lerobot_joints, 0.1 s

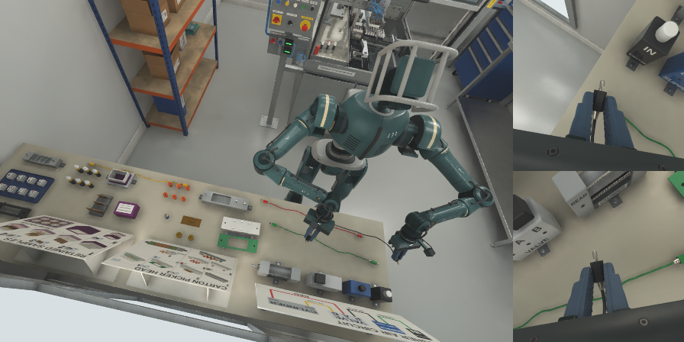R joints 72 39 -82 112 50 -91 -87, 490 -156 130, 41 -12 -90, -36 -93 -4, 15. L joints 73 49 -84 113 52 -85 -96, 497 223 131, 41 14 -90, 33 -94 0, 15. Torso joints 497. Base. Camera 813 -429 1099, -52 0 -85, -18 98 10
{"right_j1.pos": 71.8, "right_j2.pos": 39.2, "right_j3.pos": -82.4, "right_j4.pos": 112.0, "right_j5.pos": 49.9, "right_j6.pos": -90.6, "right_j7.pos": -87.0, "right_grip.pos": 13, "left_j1.pos": 73.3, "left_j2.pos": 49.3, "left_j3.pos": -83.5, "left_j4.pos": 112.6, "left_j5.pos": 52.3, "left_j6.pos": -85.1, "left_j7.pos": -96.3, "left_grip.pos": 13, "t1.pos": 496.5, "forward.pos": 0.0, "left.pos": 0.0, "turn_left.pos": 0.0}

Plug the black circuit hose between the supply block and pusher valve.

{"right_j1.pos": 71.8, "right_j2.pos": 37.1, "right_j3.pos": -83.1, "right_j4.pos": 111.5, "right_j5.pos": 50.4, "right_j6.pos": -83.4, "right_j7.pos": -98.4, "right_grip.pos": 0, "left_j1.pos": 72.9, "left_j2.pos": 53.9, "left_j3.pos": -83.9, "left_j4.pos": 115.1, "left_j5.pos": 53.9, "left_j6.pos": -77.4, "left_j7.pos": -110.4, "left_grip.pos": 0, "t1.pos": 496.4, "forward.pos": -0.1, "left.pos": -0.1, "turn_left.pos": 0.0}
